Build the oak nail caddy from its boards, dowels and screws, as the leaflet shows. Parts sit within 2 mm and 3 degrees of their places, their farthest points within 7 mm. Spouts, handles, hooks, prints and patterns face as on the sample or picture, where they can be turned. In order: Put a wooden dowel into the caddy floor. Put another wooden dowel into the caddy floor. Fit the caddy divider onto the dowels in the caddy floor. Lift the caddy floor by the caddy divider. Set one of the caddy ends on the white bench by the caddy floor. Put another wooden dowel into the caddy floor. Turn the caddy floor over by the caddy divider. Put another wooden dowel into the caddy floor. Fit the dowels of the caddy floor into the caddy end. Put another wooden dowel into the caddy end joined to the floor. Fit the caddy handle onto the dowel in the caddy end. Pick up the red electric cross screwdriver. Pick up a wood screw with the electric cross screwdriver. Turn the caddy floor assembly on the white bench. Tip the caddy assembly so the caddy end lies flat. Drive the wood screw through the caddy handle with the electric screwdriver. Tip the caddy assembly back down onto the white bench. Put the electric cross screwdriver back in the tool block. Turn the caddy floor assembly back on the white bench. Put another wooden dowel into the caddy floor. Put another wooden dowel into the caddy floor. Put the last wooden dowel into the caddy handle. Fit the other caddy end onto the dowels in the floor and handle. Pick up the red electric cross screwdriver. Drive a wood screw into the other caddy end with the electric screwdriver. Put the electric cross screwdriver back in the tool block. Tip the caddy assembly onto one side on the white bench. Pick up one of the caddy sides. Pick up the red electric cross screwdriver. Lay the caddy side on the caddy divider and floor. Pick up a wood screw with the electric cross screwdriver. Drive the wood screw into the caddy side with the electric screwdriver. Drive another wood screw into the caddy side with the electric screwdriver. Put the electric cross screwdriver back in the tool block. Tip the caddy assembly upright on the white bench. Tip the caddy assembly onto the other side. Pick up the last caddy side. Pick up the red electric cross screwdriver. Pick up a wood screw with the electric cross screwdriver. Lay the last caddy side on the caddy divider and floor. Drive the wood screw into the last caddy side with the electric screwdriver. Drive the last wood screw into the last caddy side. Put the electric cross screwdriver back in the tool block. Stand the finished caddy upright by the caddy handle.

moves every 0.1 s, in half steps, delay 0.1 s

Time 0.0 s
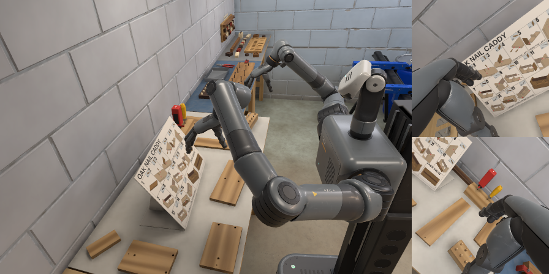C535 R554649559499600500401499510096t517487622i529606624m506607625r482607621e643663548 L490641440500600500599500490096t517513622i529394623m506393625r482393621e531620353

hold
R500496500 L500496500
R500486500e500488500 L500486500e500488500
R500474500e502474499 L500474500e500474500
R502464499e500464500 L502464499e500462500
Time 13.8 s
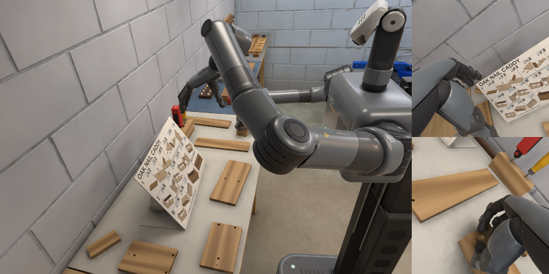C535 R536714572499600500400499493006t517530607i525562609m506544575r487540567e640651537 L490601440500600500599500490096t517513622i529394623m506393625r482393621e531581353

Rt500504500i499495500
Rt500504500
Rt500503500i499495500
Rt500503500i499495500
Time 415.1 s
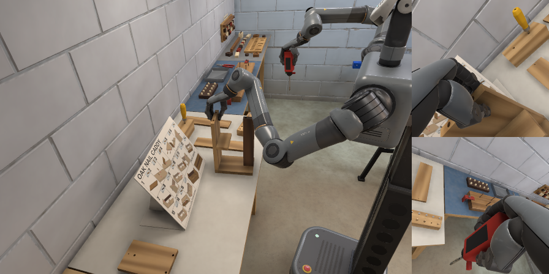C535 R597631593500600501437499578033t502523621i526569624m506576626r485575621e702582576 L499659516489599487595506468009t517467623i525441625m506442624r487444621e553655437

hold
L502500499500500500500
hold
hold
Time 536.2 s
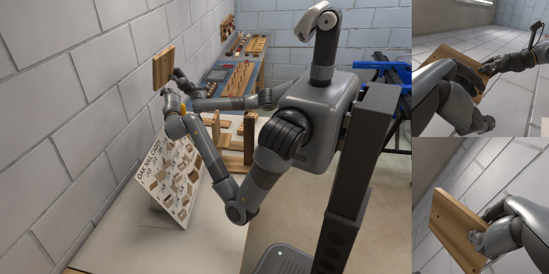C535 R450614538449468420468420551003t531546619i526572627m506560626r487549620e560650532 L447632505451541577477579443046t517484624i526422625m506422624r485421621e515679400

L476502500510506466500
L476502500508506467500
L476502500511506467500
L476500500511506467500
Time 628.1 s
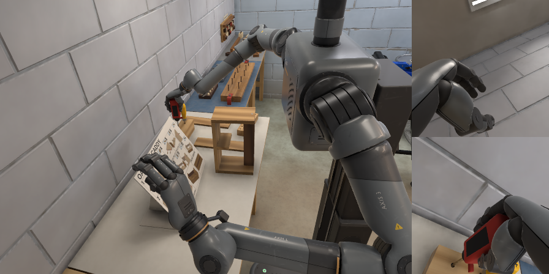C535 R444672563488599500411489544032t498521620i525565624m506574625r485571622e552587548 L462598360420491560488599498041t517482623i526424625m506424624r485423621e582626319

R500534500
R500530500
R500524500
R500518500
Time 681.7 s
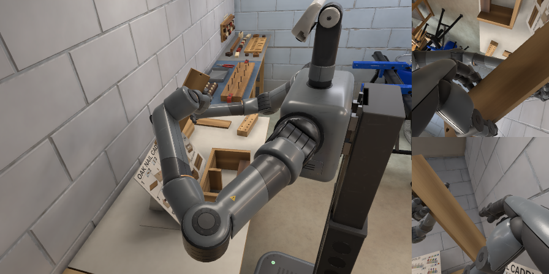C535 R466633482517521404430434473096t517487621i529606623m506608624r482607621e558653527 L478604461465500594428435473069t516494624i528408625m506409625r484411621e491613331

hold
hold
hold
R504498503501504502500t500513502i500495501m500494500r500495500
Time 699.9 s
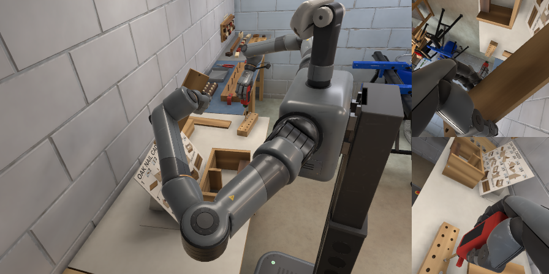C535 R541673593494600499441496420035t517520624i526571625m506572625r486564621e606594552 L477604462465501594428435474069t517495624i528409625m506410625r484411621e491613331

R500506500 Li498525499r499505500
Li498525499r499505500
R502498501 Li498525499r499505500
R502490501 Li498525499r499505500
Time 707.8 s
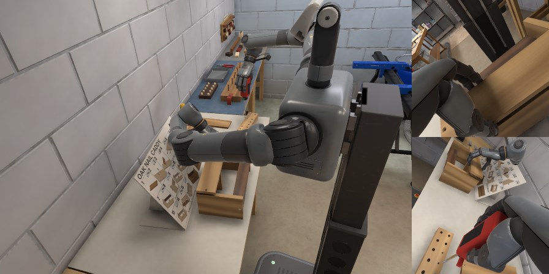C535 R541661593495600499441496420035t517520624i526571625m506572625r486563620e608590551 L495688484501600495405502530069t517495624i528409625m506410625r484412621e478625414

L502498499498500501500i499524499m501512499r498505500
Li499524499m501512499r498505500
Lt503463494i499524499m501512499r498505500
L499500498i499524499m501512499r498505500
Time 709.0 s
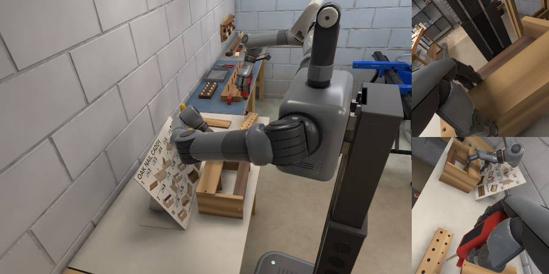C535 R541661593495600499441496420035t517520624i526571625m506572625r486563620e608590551 L496692484500600492405502531069t517495624i528409625m506410625r484412621e480626416

Li499524499m501512499r498505500
Li499524499m501512499r498505500
Lt502462494i499524499m501512499r498505500
Li499524499m501512499r498505500
R499498498 Li499524499m501512499r498505500
R495496489499496498500 Li499524499m501512499r498505500
R487492478500494496500 Li499524499m501512499r498505500
R473488458503488492500i497468487r499500500 Li499524499m501512499r498505500
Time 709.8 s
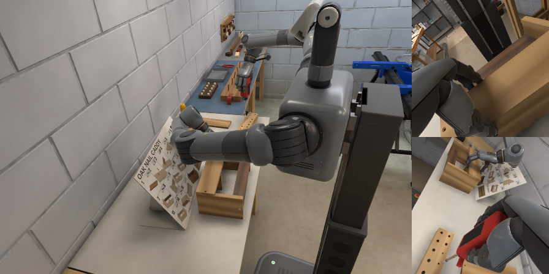C535 R541661592495600498441496419035t517520624i526571625m506572625r486563620e608590551 L496692484500600492405502531069t517495624i528409625m506410625r484412621e480626416

R461484439504482489500e491486500 Li499524499m501512499r498505500
R451482424504478485500 Li499524499m501512499r498505500
R444480414505474482500 Li499524499m501512499r497505500
R444482409505472482500 Li499524499m501512499r497505500
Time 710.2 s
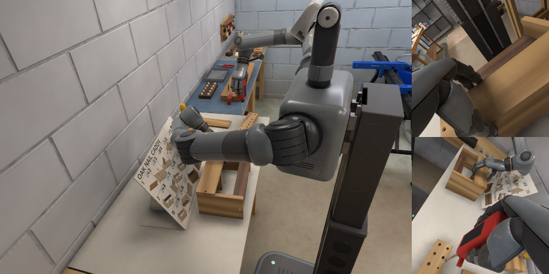C535 R532658578505600501454504411035t517520624i526571625m506572625r486564620e605588551 L496692484500600492405502531069t517495624i528409625m506410625r484412621e480626417

R445482411505474482500 Li499524499m501512499r497505500
R445480411506474484500 Li499524499m501512499r497505500
R444480409504474485500 Li499524499m501512499r497505500
R447478410502474486500 Li499524499m501512499r497505501
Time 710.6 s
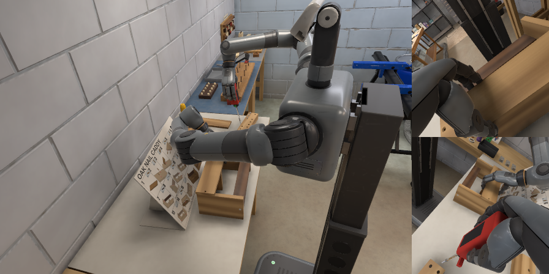C535 R522655561516598507472511405035t517520624i526571625m506572625r486564620e598589553 L496692484500600492405502531069t517495624i528409625m506410625r484412621e480626417

R449478409501474488500e435504503 Lt503463494i499523499m501512499r497505501
R458472409498474496500 Li499524499m501512499r497505500
R467466409493474504500 Li499524499m501512499r497504500
R474460410487474511500 Li499523499m501512499r497504500
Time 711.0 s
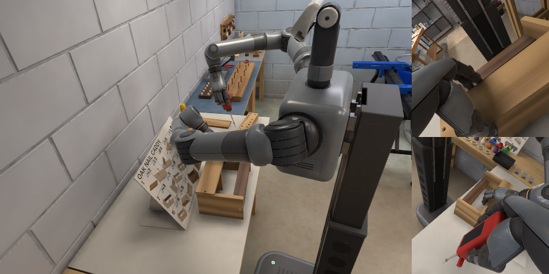C535 R511650541522597512493514401035t517520624i526571625m506572625r486564620e586591554 L495692484500600492405502531069t516495624i528409625m506410625r484412621e480626416

R478454410484474517500 Lt504462494i499523499m501511499r497504500
R481452411483476520500 Li499523499m501511499r497504500
R482456413482476518500e480492496 Li499523499m501512499r497504500
R483462419484478517500e480492496 Li499523499m501512499r497504500
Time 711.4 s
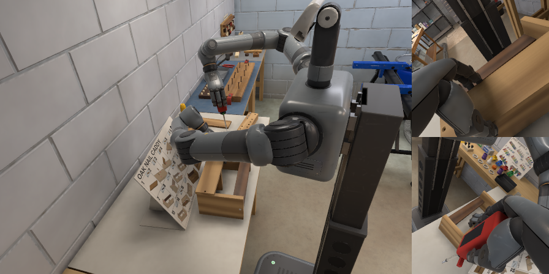C535 R506641521510599505511504401035t517520624i526571625m506572625r486564620e581590553 L496692484500600492405502531069t516495624i528409625m506410625r484412621e480626417

R483470428487480515500e479498497 Li499523499m501511499r497504500
R487490446490484512500e481504498 Li499523499m501511499r497504500
R492508466492490506500 Li499523499m501511499r497504500
R498522483495496503500 Li499523499m501511499r497504500
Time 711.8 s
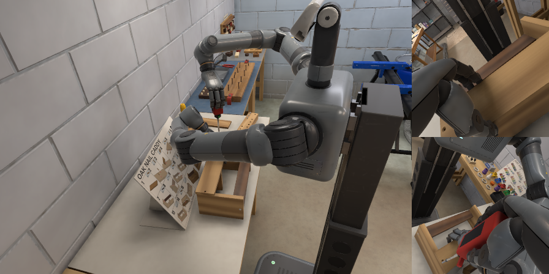C535 R502636505499600496527497404035t517520624i526571625m506572625r486564620e577590553 L496692484500600492405502531069t517495624i528409625m506410625r484412621e480626417

R501528497 Li499523499m501511499r497504500
R501522502 Li499523499m501512499r497504500
R500512500 Li499523499m501511499r497504500
Li499523499m501511499r497504500
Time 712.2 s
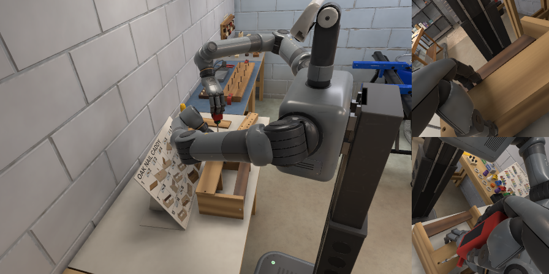C535 R501641503498600494528495404035t517520624i526571625m506572625r486564620e576593553 L496692484500600492405502531069t517495624i528409625m506410625r484412621e480626417

R502500499 Li499523499m501511499r497504500
Li499523499m501511499r497504500
Li499523499m501511499r497504500
Li499523499m501511499r497504500
R502496499502500499500 Li499523499m501511499r497504500
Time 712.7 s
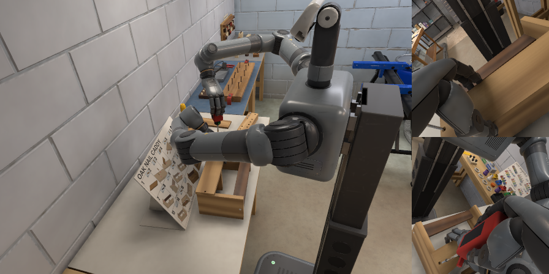C535 R502642503498600494528495404035t517520624i526571625m506572625r486564620e576593553 L496692484500600492405502531069t517495624i528409625m506410625r484412621e480626417

R502494499 Li499523499m501511499r497504500
R502494499 Li499523499m501511499r497504500
R504494498502500499500 Li499523499m501511499r497504500
R504498498 Li499523499m501511499r497504500
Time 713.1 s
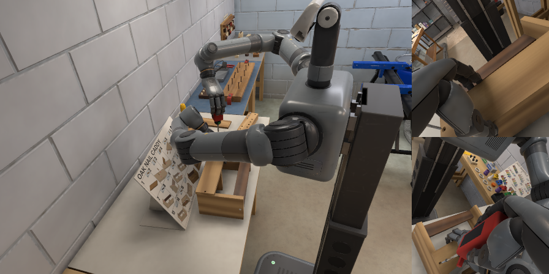C535 R502641503499600495528496404035t517520624i526571625m506572625r486564620e576592553 L496692484500600492405502531069t517495624i528409625m506410625r484412621e480626417

R502500499 Li499523499m501511499r497504500
Li499523499m501511499r497504500
R500500500 Li499523499m501511499r497504500
Li499523499m501511499r497504500
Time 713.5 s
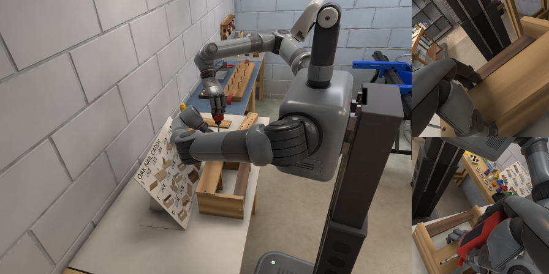C535 R502642503499600496528496404035t517520624i526571625m506572625r486564620e576592553 L496692484500600492405502531069t517495624i528409625m506410625r484412621e480626417

Li499523499m501511499r497504500
R502498499 Li499523499m501511499r497504500
Rt508551476m500479491r499500500 Li499523499m501511499r497504500
Lt504462494i499523499m501511499r497504500
Li499523499m501511499r497504500
Li499523499m501511499r497504500
L502502499i499523499m501511499r497504500
L504502498i499523499m501511499r497504500
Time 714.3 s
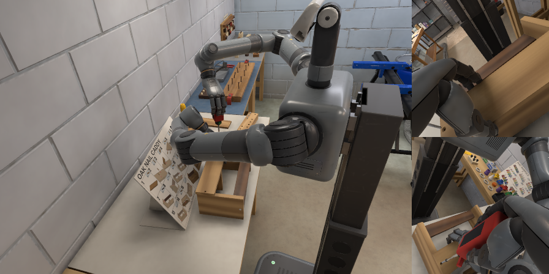C535 R502642503499600496528496404035t517520624i526571625m506572625r486564620e576592553 L496692484500600492405502531069t517495624i528409625m506410625r484412621e480626417

Li499523499m501511499r497504500
L504502498500498500500i499523499m501511499r497504500
Li499523499m501511499r497504500
Li499523499m501511499r497504500
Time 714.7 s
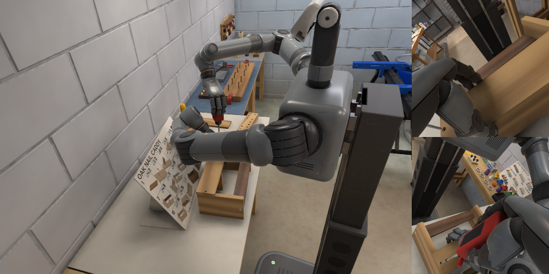C535 R502642503499600496528496404035t517520624i526571625m506572625r486564620e576592553 L496692484500600492405502530069t517495624i528409625m506410625r484412621e480626416

Li499523499m501511499r497504500
Li499523499m501511499r497504500
Li499523499m501511499r497504500
Li499523499m501511499r497504500
Li499523499m501511499r497504500
Li499523499m501511499r497504500
L502502499i499523499m501511499r497504500
Li499523499m501511499r497504500
Li499523499m501511499r497504500
Li499523499m501511499r497504500
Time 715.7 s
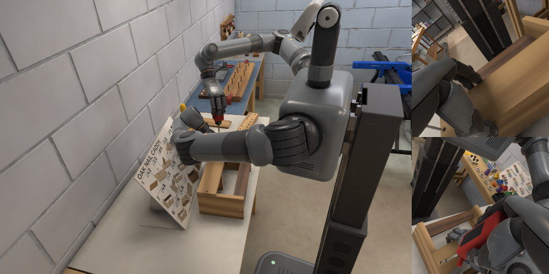C535 R502642503499600496528496404035t517520624i526571625m506572625r486564620e576592553 L496692484500600492405502530069t517495624i528409625m506410625r484412621e480626416

Rr499500501 Li499523499m501511499r497504500
Li499523499m501511499r497504500
Li499523499m501511499r497504500
Li499523499m501511499r496504500
Li499523499m501511499r496504500
Li499523499m501511499r496504500
Li499523499m501511499r496504500
L501502502i499523499m501511499r496504500
L501502502500502500500i499523499m501511499r496504500
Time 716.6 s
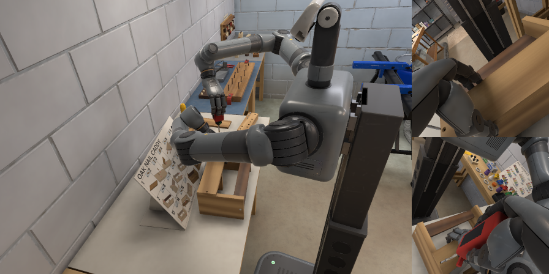C535 R502642503499600496528496404035t517520624i526571625m506572625r486564621e576592553 L496692484500600492405502530069t517495624i528409625m506410625r484412621e480626416

Li499523498m501511499r496504500
Li499523498m501511499r496504500
Li499523498m501511499r496504500
Li499523499m501511499r496504500
Li499523499m501511499r496504500
Li499523499m501511499r496504500
R500500500 Li499523499m501511499r496504500
R502502499501500502500 Li499523499m501511499r496504500
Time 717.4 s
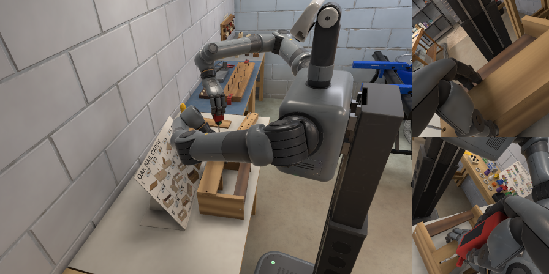C535 R502642503499600496528496404035t517520624i526571625m506572625r486564621e576592553 L497692484500600492405502531069t517495624i528409625m506411624r484412621e480626416

R504506498t508551476r499500500 Li499523499m501511499r496504500
R503510501 Li499523499m501511499r496504500
R501512502 Li499523499m501511499r496504500
R500512500 Li499523499m501511499r496504500
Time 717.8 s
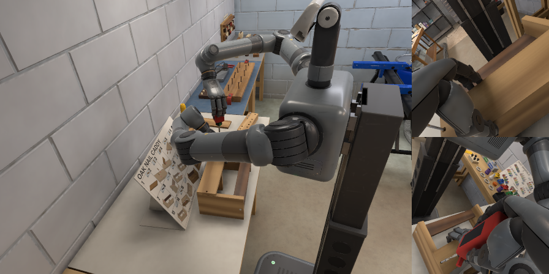C535 R503644503498600496528497404035t518520624i526571625m506572625r486564621e577593553 L497692484500600492405502531069t517495624i528409625m506411624r484412621e480626416

R501508497 Li499523499m501511499r496504500
R499504498 Li499523499m501511499r496504500
R500502500 Li499523499m501511499r496504500
R500502500 Li499523499m501511499r496504500
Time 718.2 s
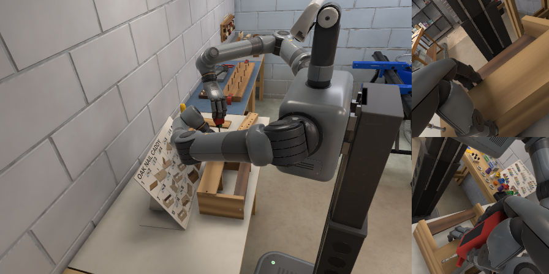C535 R503646503498600496528497404035t518520624i526571625m506572625r486564621e576594553 L497692484500600492405502531069t517495624i528409625m506411624r484412621e480626416

Li499523499m501511499r496504500
Lt503462494i499523499m501511499r496504500
R500502500 Li499523499m501511499r496504500
Li499523499m501511499r496504500
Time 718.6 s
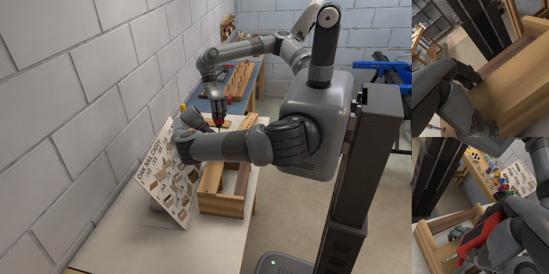C535 R503646503498600496528497404035t518520624i526571625m506572625r486564621e576594553 L497692484500600492405502531069t517495624i528409625m506411624r484412621e480626416

Li500523499m501511499r496504500
Li500523499m501511499r496504500
Lt502462494i500523499m501511499r496504500
R500498500 Li500523499m501511499r496504500
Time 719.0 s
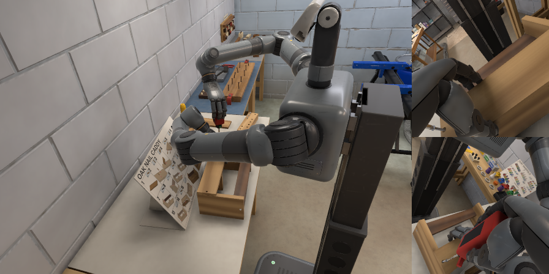C535 R503646503498600496528497404035t518520624i526571625m506571625r486564621e576594553 L497692484500600492405502531069t517495624i528409625m506411624r484412621e480626416

Li500523499m501511499r496504500
R500494500 Li500523499m501511499r496504500
R500492500r499500500 Li500523499m501511499r496504500
R500494500 Li500523499m501511499r496504500
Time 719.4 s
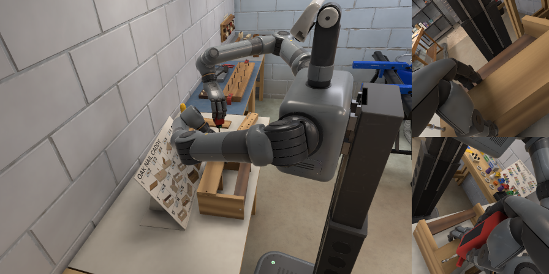C535 R503646503498600496528497404035t518520624i526571625m506571625r486564621e576594553 L497692484500600492405502531069t517495624i528409625m506411624r484412621e480626416

Li500523499m501511499r496504500
Li500523499m501511499r496504500
Li500523499m501511499r496504500
Lt503463494i500523499m501511499r496504500
Li500523499m501511499r496504500
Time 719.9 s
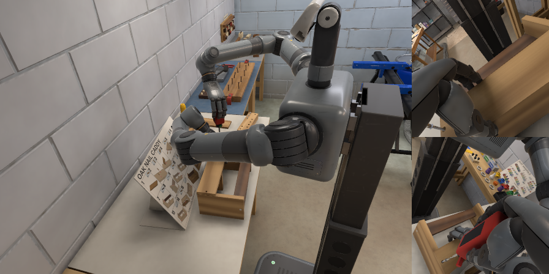C535 R503646503498600496528497404035t518520624i526571625m506571625r486564621e577594553 L497692484500600492405502531069t517495624i528409625m506410624r484412621e480626416

Li500523499m501511499r496504500
Li500523499m501511499r496504500
Li500523499m501511499r496504500
L501500497i500523499m501511499r496504500
Li500523499m501511499r496504500
Li500523499m501511499r496504500
R502496499 L501500497i500523499m501511499r496504500
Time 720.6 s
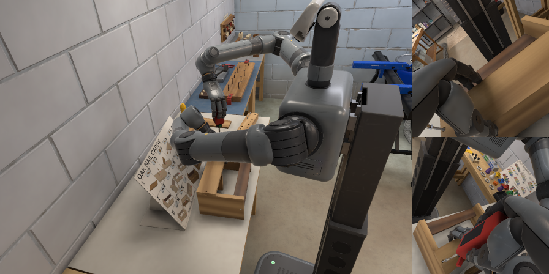C535 R503646503498600496528497404035t518520624i526571625m506571625r486564621e577594553 L497692484500600492405502531069t517495624i528409625m506410624r484412621e480626416

Rr499500500 Li500523499m501511499r496504500
Rt507551476r499500500 Li500523499m501511499r496504500
Rr499500500 Li500523499m501511499r496504500
Rr499500500 Li500523499m501511499r496504500
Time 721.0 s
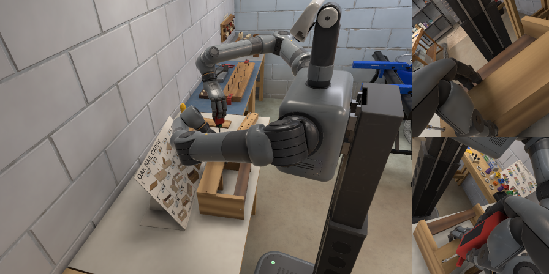C535 R503645503498600496528497404035t518520624i526571625m506571625r486564621e577594553 L497692483500600492405502531069t517495624i528409625m506410624r484412621e479626416

Rr499500500 Li500523499m501511499r496504500
Rr499500500 Li500523499m501511499r496504500
Rr499500500 Li500523499m501511499r496504500
R501498497r499500500 Li500523499m501511499r496504500
Rr499500500 Li500523499m501511499r496504500
Rr499500500 Li500523499m501511499r496504500
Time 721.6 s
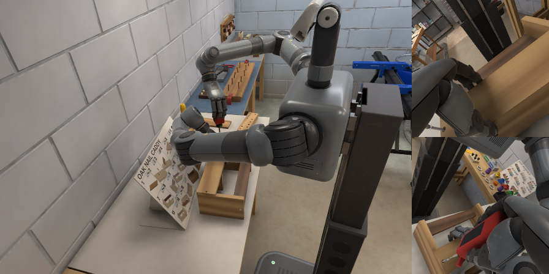C535 R503645503498600496528497404035t518520624i526571625m506571625r486564621e577594553 L497692483500600492405502531069t517495624i528409625m506410624r484412621e480626416

Rr499500500 Li500523499m501511500r496504500
Rr499500500 Li500523499m501511500r496504500
Rr499500500 Li500523499m501511499r496504500
Rr499500500 Lt504463494i500523499m501512499r496505500
Rr499500500 Li500523499m501512499r496505500
Rr499500500 Li500523499m501511499r496504500
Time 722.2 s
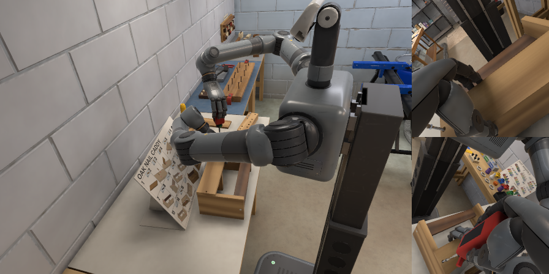C535 R503645503498600496528497404035t518520624i526571625m506571625r486564621e577594553 L497692483500600492405502531069t517495624i528409625m506410625r484412621e480626416

R500500500r499500500 Li500523499m501511499r496504500
Rr499500500 Li500523499m501511499r496504500
R499502498r499500500 Li500523499m501511499r496504500
Rr499500500 Li500523499m501511499r496504500
